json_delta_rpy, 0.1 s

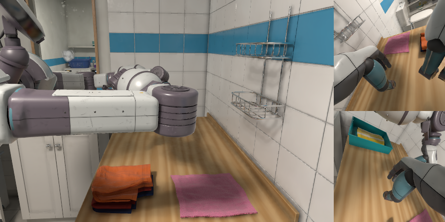R 514 317 184, 1 0 -100, 68 74 1, 49, tips 21 23 153, 30 93 155, 6 93 155. L 685 336 179, 0 -1 -100, -42 91 -1, 51, tips 21 -22 153, 30 -94 155, 5 -94 154. Base. Camera 407 -763 543, 22 94 -26, 97 -23 1

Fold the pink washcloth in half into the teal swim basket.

{"right": {"position": {"x": 5.3, "y": -8.8, "z": -0.6}, "grip": 0.43}, "left": {"position": {"x": 4.3, "y": -10.6, "z": -2.2}, "rotation": {"roll": 0.0, "pitch": 0.0, "yaw": -0.5}, "grip": 0.44}}
